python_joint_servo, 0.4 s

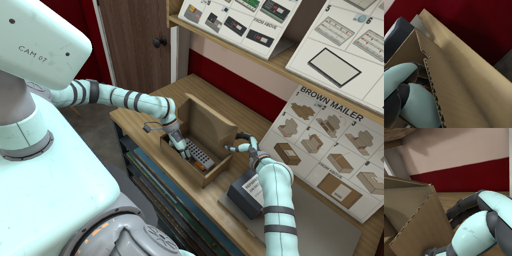R joints 31 49 -27 105 105 -45 46, 489 -107 999, -18 89 -43, 98 20 1, 41, tips 13 10 105, 17 63 105, 3 63 105. L joints 46 41 -54 109 92 -71 -7, 383 36 865, 0 -1 -100, -3 100 -1, 50, tips 13 -7 104, 18 -70 105, 3 -71 105. Torso joints 277. Base. Camera 43 -311 1536, 52 45 -72, 71 -70 7
right.servo_j([0.537, 0.853, -0.465, 1.825, 1.831, -0.780, 0.804])
right.gripper.move(0.041)
right.move_thumb(0.013, 0.010, 0.105)
right.move_index(0.017, 0.063, 0.105)
right.move_middle(0.003, 0.063, 0.105)
left.servo_j([0.800, 0.709, -0.945, 1.895, 1.600, -1.239, -0.114])
left.gripper.move(0.050)
left.move_thumb(0.013, -0.007, 0.104)
left.move_index(0.018, -0.070, 0.105)
left.move_middle(0.003, -0.071, 0.105)
torso.move(0.277)
base.move(0.000, 0.000, 0.000)

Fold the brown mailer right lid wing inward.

right.servo_j([0.611, 0.823, -0.520, 1.783, 1.787, -0.786, 0.902])
right.gripper.move(0.030)
right.move_thumb(0.013, 0.015, 0.104)
right.move_index(0.017, 0.056, 0.105)
right.move_middle(0.004, 0.057, 0.105)
left.servo_j([0.773, 0.704, -0.937, 1.876, 1.600, -1.211, -0.165])
left.gripper.move(0.036)
left.move_thumb(0.011, -0.013, 0.104)
left.move_middle(0.004, -0.070, 0.105)
